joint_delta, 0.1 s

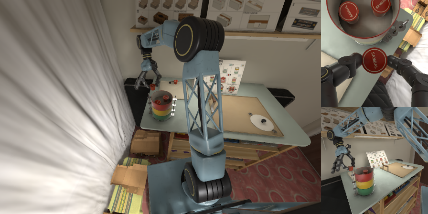R joints 1 33 20 79 -7 95 -83, 671 133 217, -43 -8 -90, -20 98 1, 39, tips 0 -32 176, 30 119 161, 0 30 178, -30 122 159. Torso joints 472. Base. Camera 18 190 697, 66 -12 -74, -18 -98 0

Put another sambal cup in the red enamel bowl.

R498455516525492531465485t500508498i500500500m500490497r500500500 B500500500
